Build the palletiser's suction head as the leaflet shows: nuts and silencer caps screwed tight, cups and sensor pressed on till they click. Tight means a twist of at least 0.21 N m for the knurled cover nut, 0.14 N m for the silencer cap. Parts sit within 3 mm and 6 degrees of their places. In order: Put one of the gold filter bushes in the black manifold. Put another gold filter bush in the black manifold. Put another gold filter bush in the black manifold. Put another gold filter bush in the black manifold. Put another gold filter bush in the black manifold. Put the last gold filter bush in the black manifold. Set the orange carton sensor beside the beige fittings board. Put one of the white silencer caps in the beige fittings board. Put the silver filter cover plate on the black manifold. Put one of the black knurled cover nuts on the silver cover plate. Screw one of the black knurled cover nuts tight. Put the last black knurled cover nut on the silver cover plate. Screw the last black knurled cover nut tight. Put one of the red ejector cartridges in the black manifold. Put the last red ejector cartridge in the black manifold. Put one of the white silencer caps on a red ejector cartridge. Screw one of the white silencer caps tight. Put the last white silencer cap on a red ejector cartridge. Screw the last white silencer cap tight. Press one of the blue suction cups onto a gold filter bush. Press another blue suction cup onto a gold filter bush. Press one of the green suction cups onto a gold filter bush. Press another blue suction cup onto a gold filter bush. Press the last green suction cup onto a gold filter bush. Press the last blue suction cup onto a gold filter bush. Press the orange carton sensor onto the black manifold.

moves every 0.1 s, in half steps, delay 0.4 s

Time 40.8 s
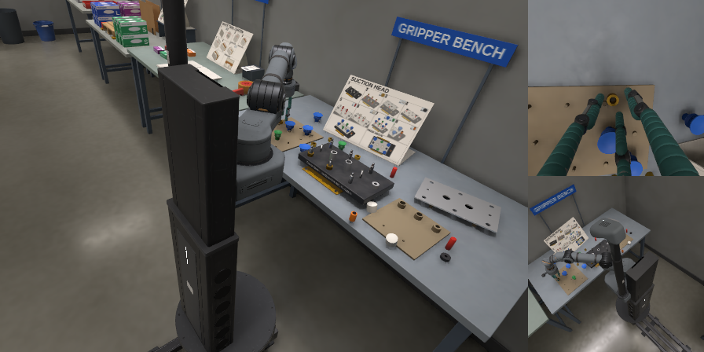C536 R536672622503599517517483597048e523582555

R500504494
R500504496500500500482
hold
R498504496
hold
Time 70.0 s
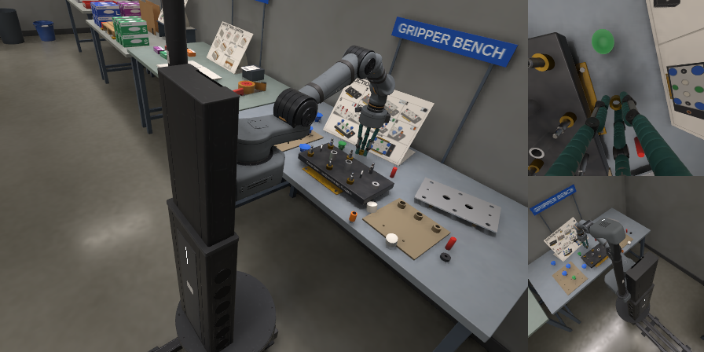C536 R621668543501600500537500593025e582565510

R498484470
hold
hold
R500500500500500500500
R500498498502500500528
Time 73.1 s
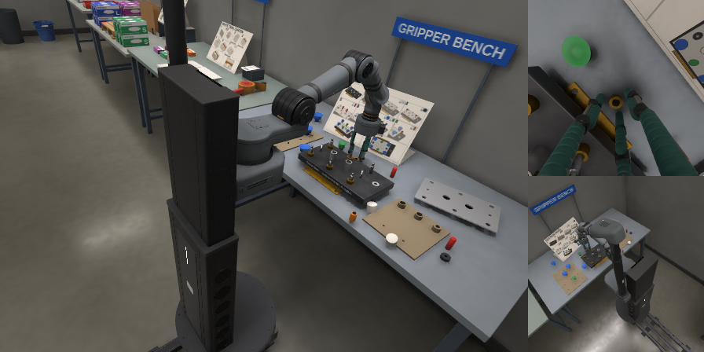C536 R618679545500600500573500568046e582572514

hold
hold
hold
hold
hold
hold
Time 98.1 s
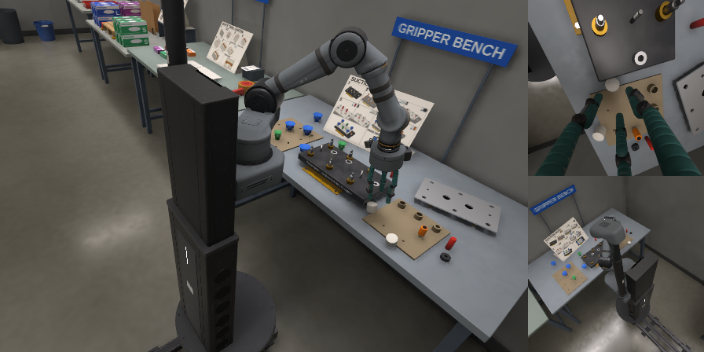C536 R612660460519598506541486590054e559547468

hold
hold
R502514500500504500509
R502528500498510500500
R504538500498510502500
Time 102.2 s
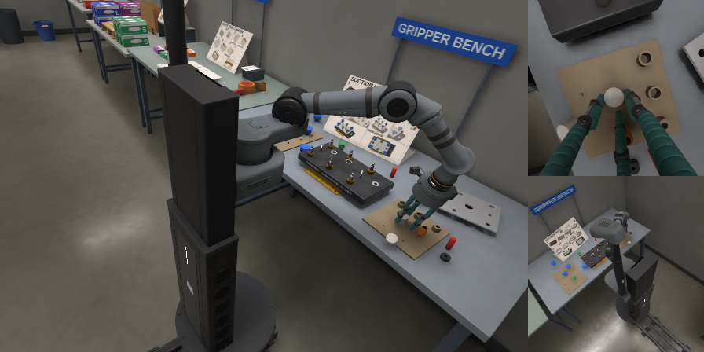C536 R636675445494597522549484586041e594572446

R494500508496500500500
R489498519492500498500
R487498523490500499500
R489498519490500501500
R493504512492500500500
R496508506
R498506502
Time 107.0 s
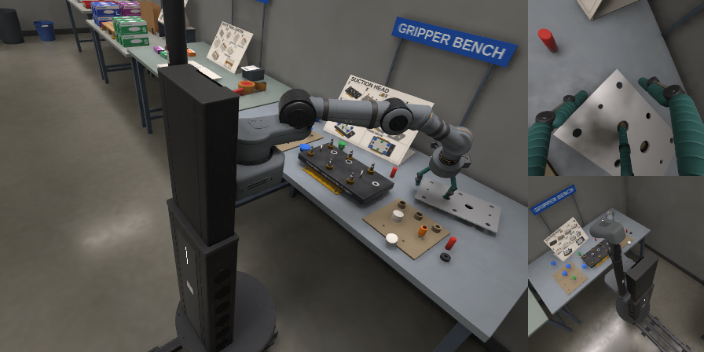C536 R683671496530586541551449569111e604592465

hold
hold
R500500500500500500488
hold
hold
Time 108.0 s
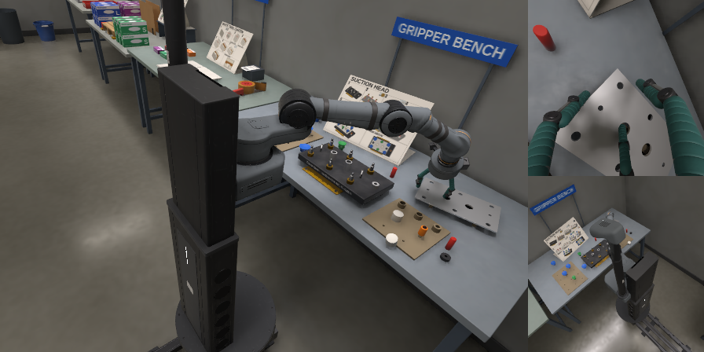C536 R683672496531586541551449569101e604593466

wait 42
R500494500
R500480500
R498464498500500500500
R500454494
R496454492
R489460491
R479462483498492496500
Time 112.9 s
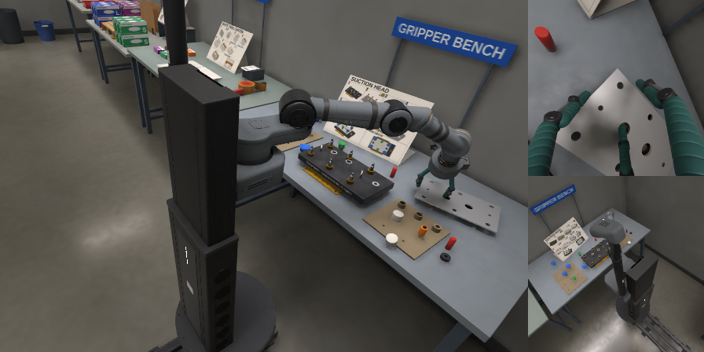C536 R682671496529586542551449569100e604592465

R462464472498480498500
R446470459496470498500
R431482446496466498500
R421490442498466500500e476466465
R417492440498466500500e476474465
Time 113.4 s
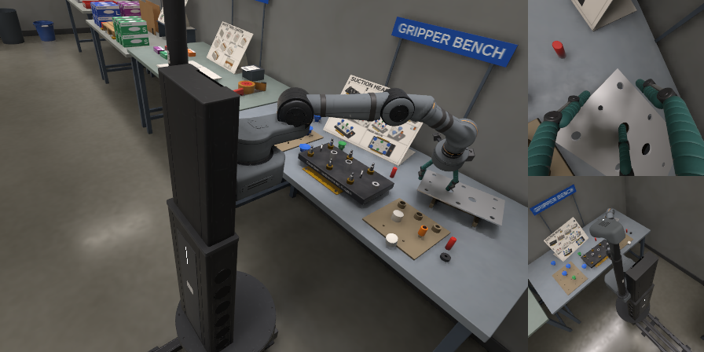C536 R680661494529585543549448570100e601583465

R419492440498464500500e476472465
R419494440498466500500e480466463
R419494438498466498500e480468463
R419494438498466498500
R419492440498464500500
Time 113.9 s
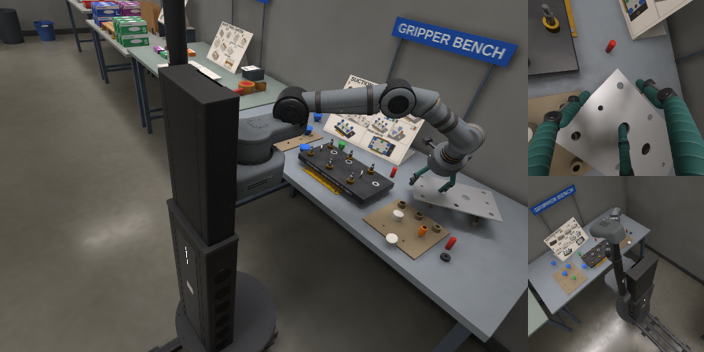C536 R661657480515585550525448581100e596574455

R419492440498464500500
R419494438498466498500
R419494438500466498500
R417492440500466498500
R419494438500466498500
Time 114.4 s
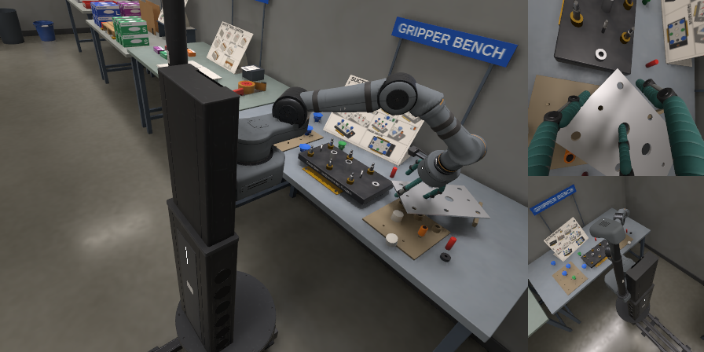C536 R638656464498585552497448585100e591566445

R419494438500464498500
R419492438500464500500
R419492440500466500500
R419494440500466498500
R419494438500466498500
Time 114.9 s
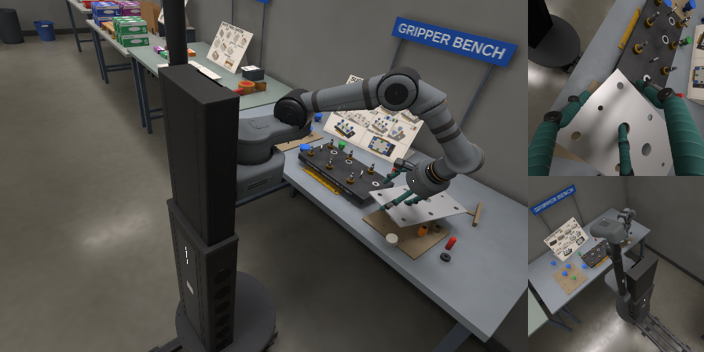C536 R616655448481586548469449580100e587560436

R418492436502466498500
R418494436502466498500e469482480
R419494438502466498500e469484482
R421496442502466500500e471488486
R427502446502466500500e477488483
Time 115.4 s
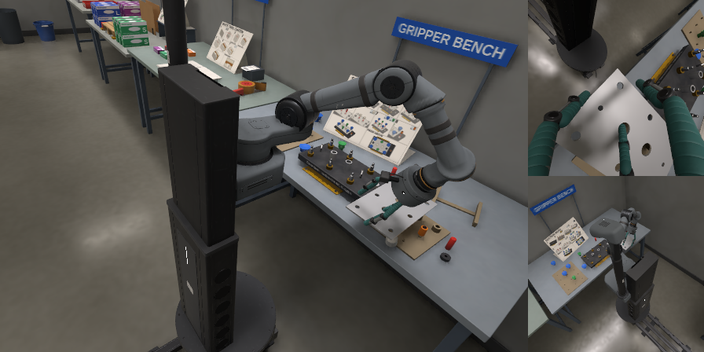C536 R594654431466586538444449565100e581554430

R444516457502472500500e485498485
R467530474
R485534489502496498500
R496526496
R498514500
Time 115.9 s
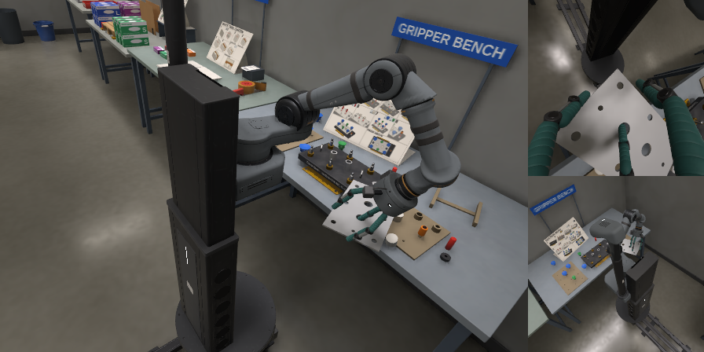C536 R573653415455586525426449544100e574550426

hold
hold
hold
hold
hold
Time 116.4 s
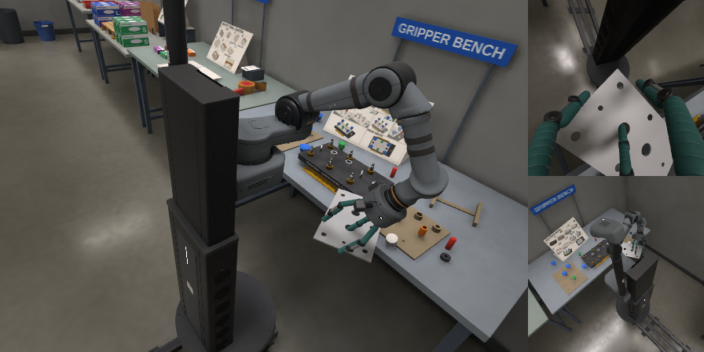C536 R568661411453586522424449539100e574554423

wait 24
R500510500
R498524498506500498500
R498534496
R498536494506502496500
R498532498
R498526498504500494500
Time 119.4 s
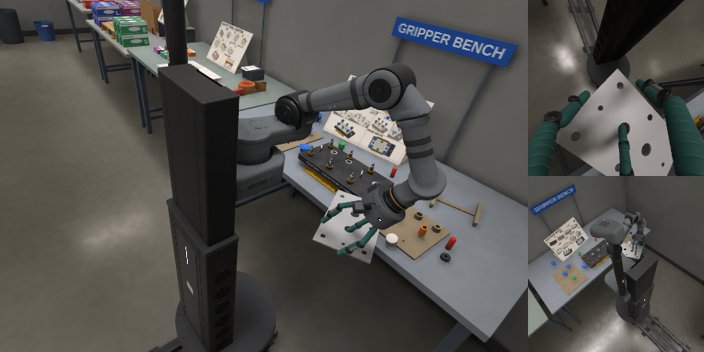C536 R568663411454586522424449539100e574555423

R500518500
R500512502
hold
hold
hold
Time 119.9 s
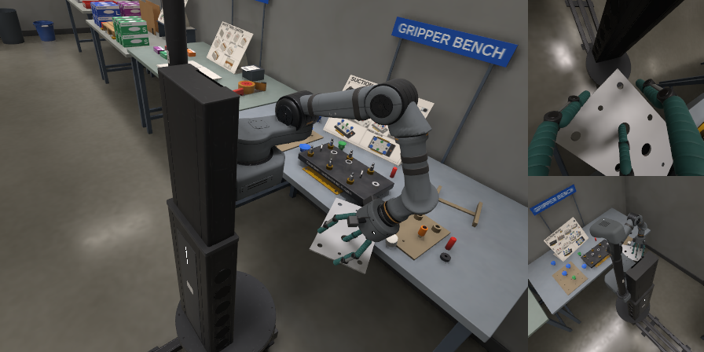C536 R567673410455586524423449539100e576562418

R500498500
hold
hold
hold
R500496500
hold
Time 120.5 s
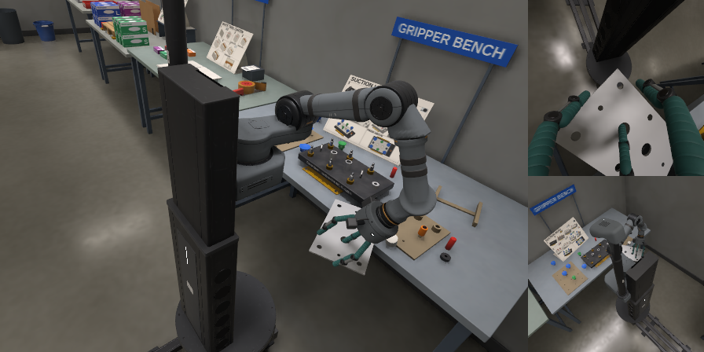C536 R567674410455586524423449539100e577563418

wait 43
R504496508
R509496518
R513498527
R516498533
R518496537
R520496537
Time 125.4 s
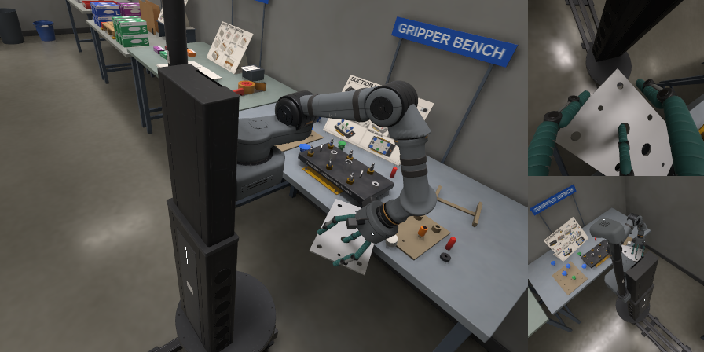C536 R568674411455586524423449539100e577563418

R520496539504500500500
R518498537
R518498537
R518496537
R518496537
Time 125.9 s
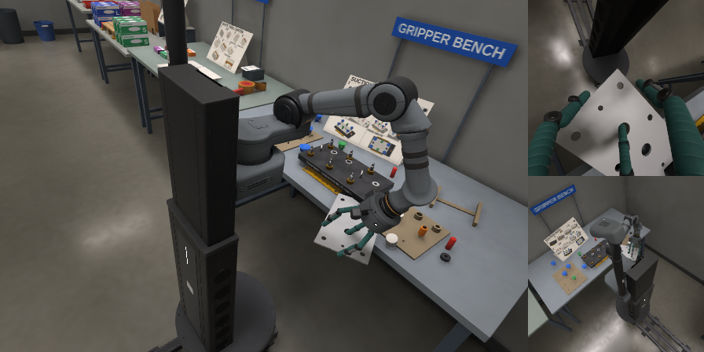C536 R572674421455586524423449539100e580563425

R520496537
R520498537
R518498535
R516496529
R511496521
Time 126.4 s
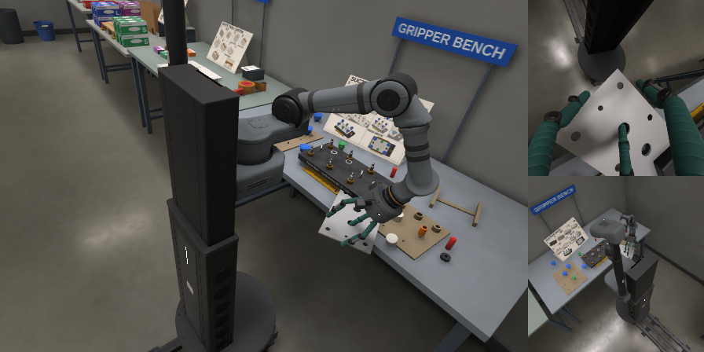C536 R578674431454586524424448539100e583563432

R509496518
R509496514
R504496508
R500498504
R498498506504496498500
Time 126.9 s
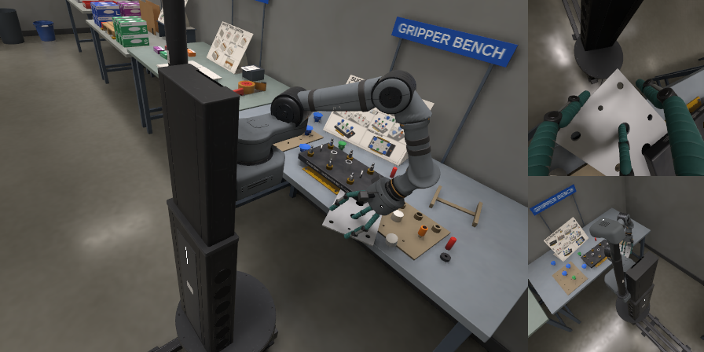C536 R582674439454586524424448539100e585563438

R497496510504490498500
R503496510504486498500
R510498507502484498500
R514498507504484498500
R512498507504486498500
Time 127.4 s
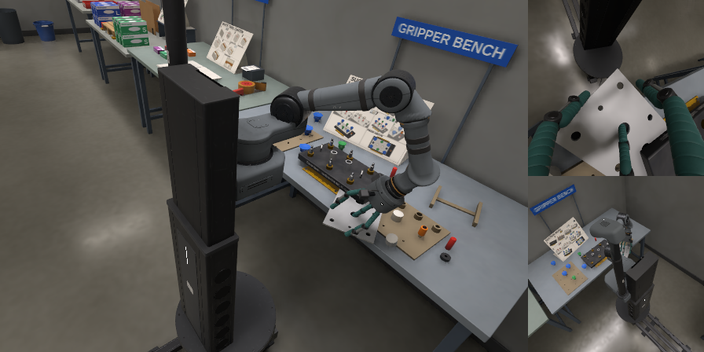C536 R582674441454586523423448537100e586564440

R502496506504490496500e495498510
R490496507
R480496507
R476496507
R474498507
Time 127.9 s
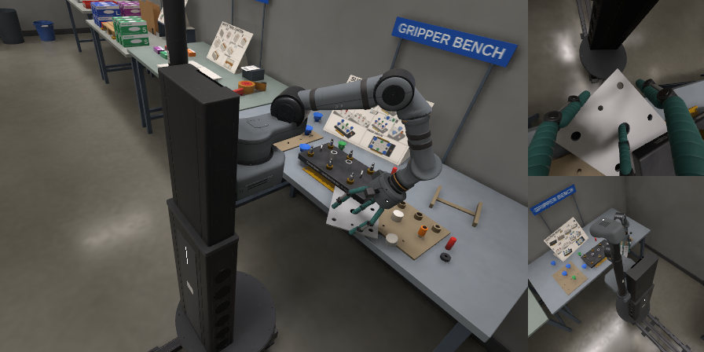C536 R585674444451586516418448526100e588564445

R474498507
R476496507502498498500
R476496507
R474496507504500498500
R474496507
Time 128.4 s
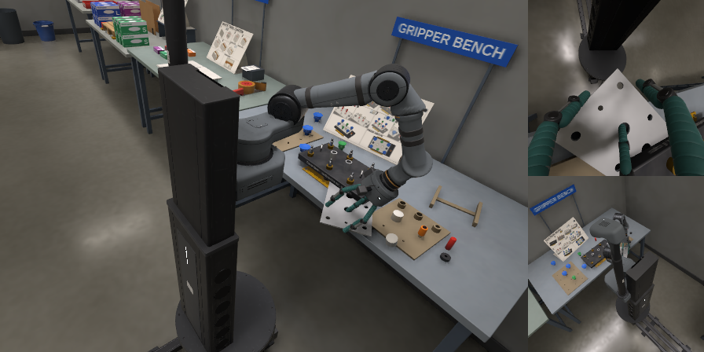C536 R579674446452586516418449525100e585562447

R474496507
R474498509
R476498507
R476496507504500498500
R476496507
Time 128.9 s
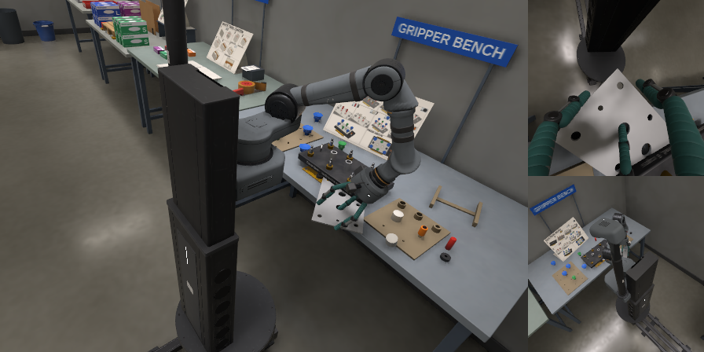C536 R572674448453587515417450525100e581560448

R476496507
R478496507
R480498507
R478498507
R480496507
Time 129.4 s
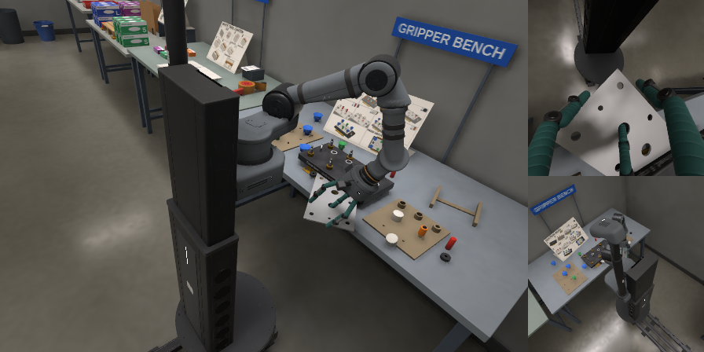C536 R565674450453587515417451525100e578558449

R480496505
R480496505
R480496507
R484496505
R492498502
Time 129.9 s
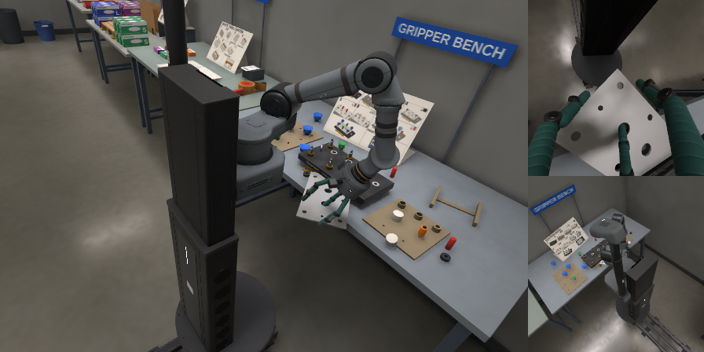C536 R559675452453587515417450525100e575556450

R498498500
hold
hold
hold
R508496494
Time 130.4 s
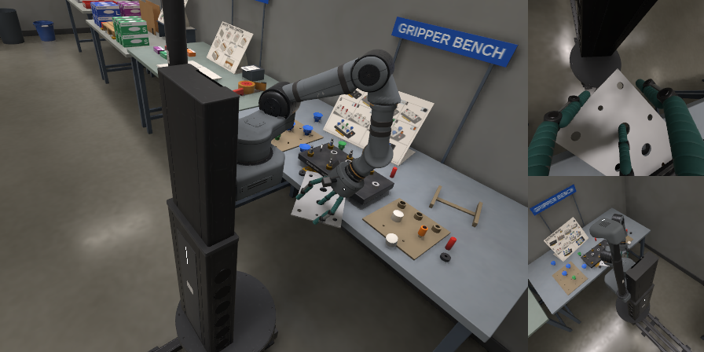C536 R555675453453587515417450525100e573555450

R515496485
R511496473
R498496464
R490496454
R485496451e484502461
R485496449504500500500
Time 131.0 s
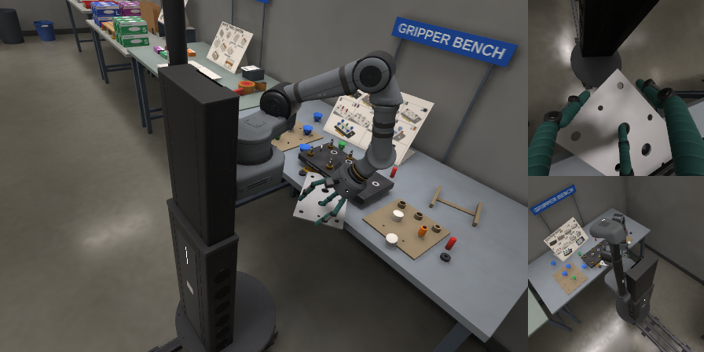C536 R557674450453587515417450525100e574556449

R485496449
R485498447
R485496447
R485492449
R488486455
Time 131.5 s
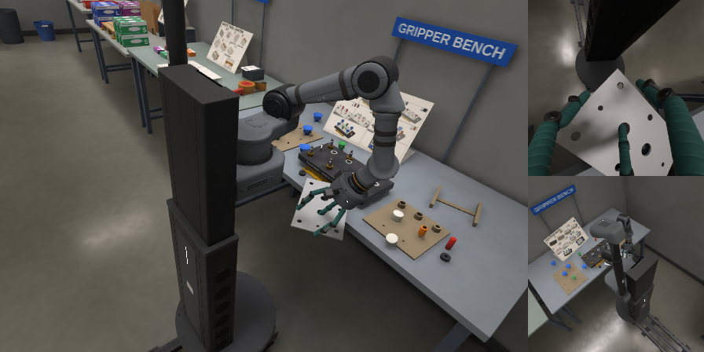C536 R554674437452586516417449525100e572556440

R492466470
R497448490
R498444500502498500500
R500450502
R500462500
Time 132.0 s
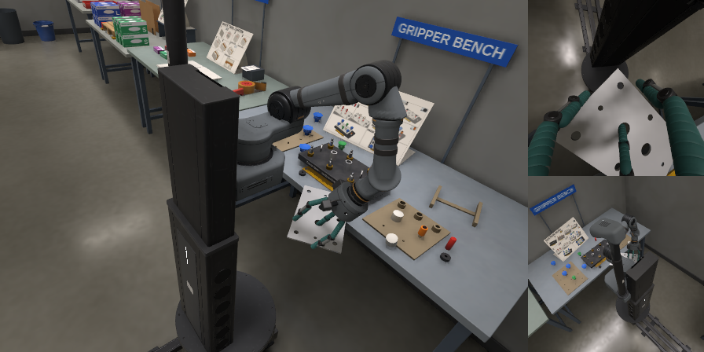C536 R550672424452586516417450525100e569556430

R500476500
R500488500
hold
hold
hold
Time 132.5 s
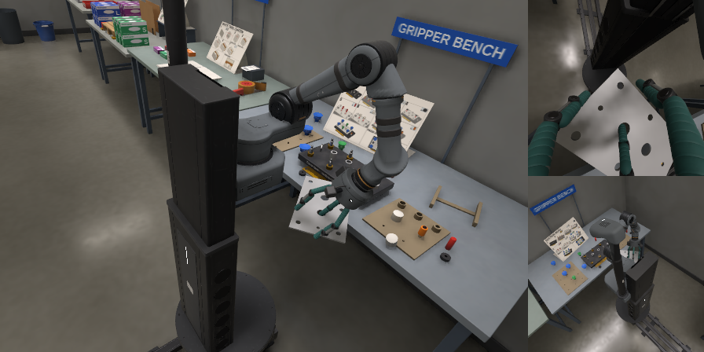C536 R549660423452586515417449524100e565546433

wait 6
R502480502
R502462504
R507450516504496498500
R514450531504490500500
R525464551504482500500
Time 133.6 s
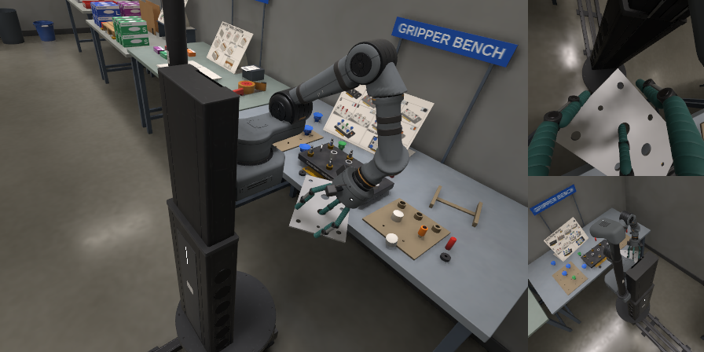C536 R549659423451586515418449525100e564545434

R534482566504476500500
R536494574504474500500
R536498574504474498500
R536498574504474498500
R536498574506474498500e503504564
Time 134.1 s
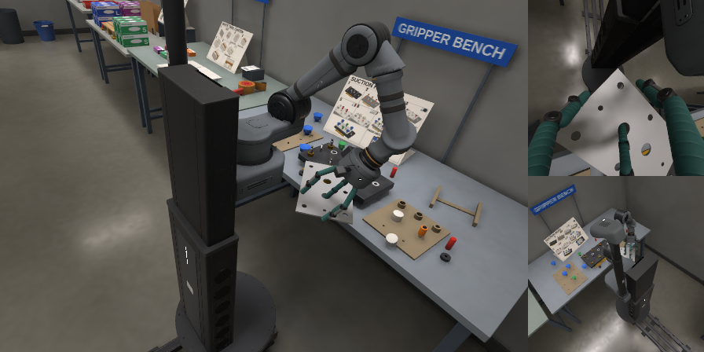C536 R554648432450586510415449516100e562538444

R536498574506474498500e503508562
R536498572506474498500
R538498572504474498500
R536498574504474500500
R536498574506474500500
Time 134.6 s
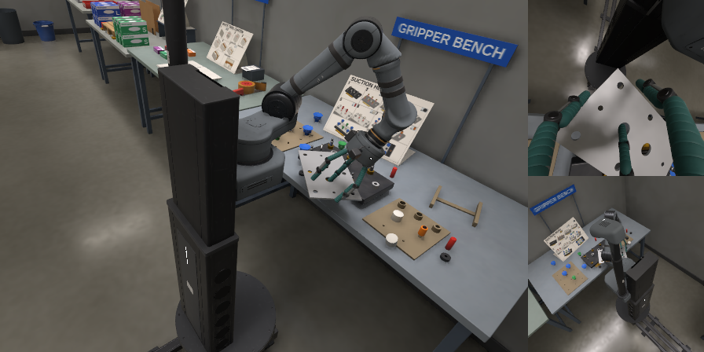C536 R564648452449586497414449494100e566539463

R536500574506474500500
R538498572506474500500
R536498572506474500500
R538498572506474500500
R536500570504476500500
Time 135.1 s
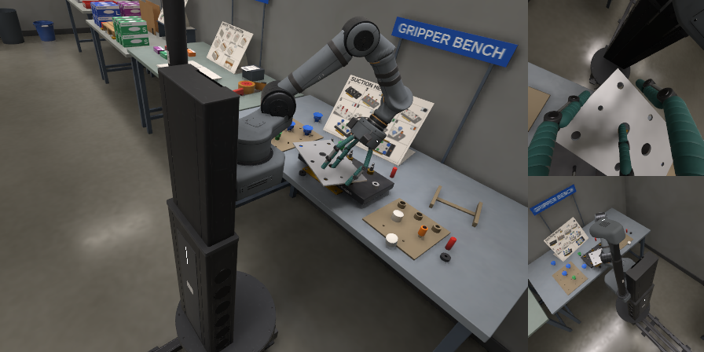C536 R574648473452586484419449472100e568542481

R531500558504480500500
R524500545504484500500
R515502527506490500500
R507504514506494500500
R502502504
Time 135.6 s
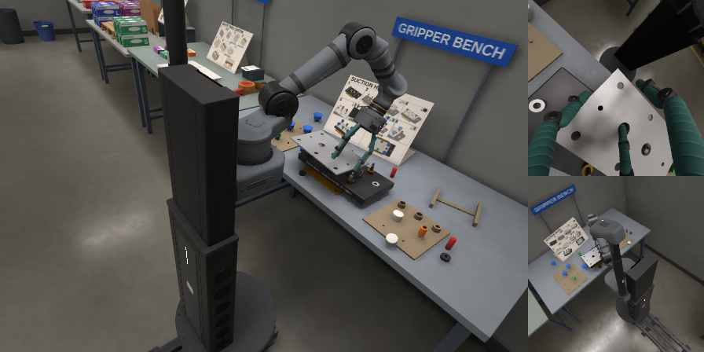C536 R584648492457586473428450452100e572548497

R500500502
R500498500
hold
hold
hold
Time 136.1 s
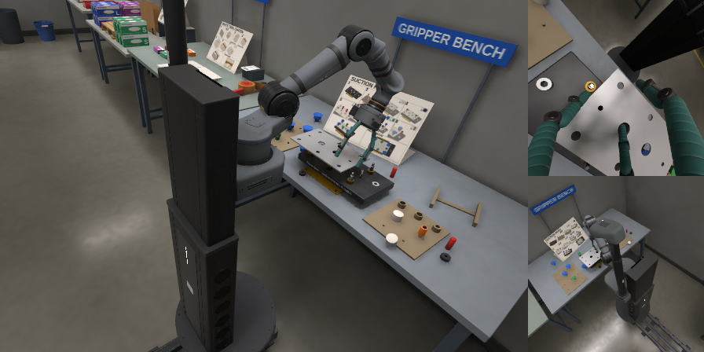C536 R587650498460587471431451447100e572551502

R516496497
R532498494
R546500492
R552502491
R546502492
R534506494
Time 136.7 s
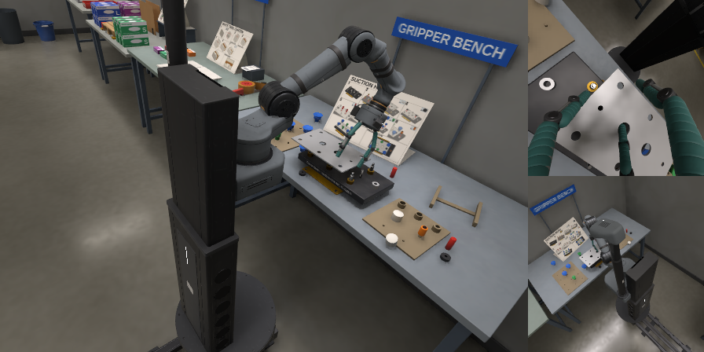C536 R589649498460587471431451447100e573552502

R520510499
R506514500
R500514500
R500512500
R500508500
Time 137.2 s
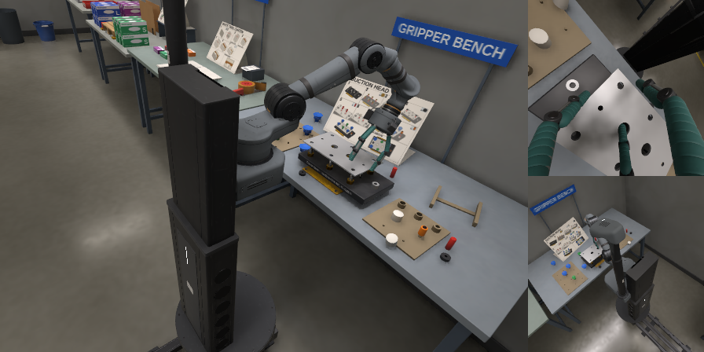C536 R601651495460587471431450447100e582558499

R498506500
R498504502
hold
hold
R500496500502502502500
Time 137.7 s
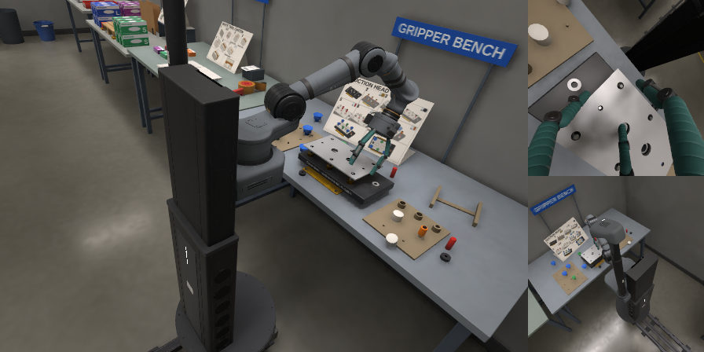C536 R601655495460587471431451447100e584561499

hold
hold
R500498500
hold
R500496500
